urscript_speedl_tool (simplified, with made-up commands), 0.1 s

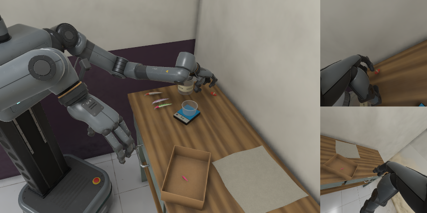R -123 450 386, 0 100 0, 89 0 -46, 96, tips 17 -13 122, 29 106 123, 6 107 125, -18 107 121. L 219 682 916, 8 99 7, -82 10 -56, 26, tips 17 -17 108, 27 -76 109, 6 -44 75, -13 -40 67. Camera 1544, 0 66 75, 100 -1 0

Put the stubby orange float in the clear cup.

right: speedl(in_tool([0.000, 0.000, 0.000, 0.00, 0.00, 0.00]), a=5)
right: rq_move(0)
right: set_thumb([0.000, 0.000, 0.000])
right: set_index([0.000, 0.000, 0.000])
right: set_middle([0.000, 0.000, 0.000])
right: set_ring([0.000, 0.000, 0.000])
left: speedl(in_tool([-0.002, -0.182, 0.104, -0.19, -0.06, -0.73]), a=5)
left: rq_move(187)
left: set_thumb([0.000, -0.016, 0.002])
left: set_index([0.000, 0.000, 0.000])
left: set_middle([0.000, 0.001, -0.011])
left: set_ring([0.000, 0.000, 0.000])
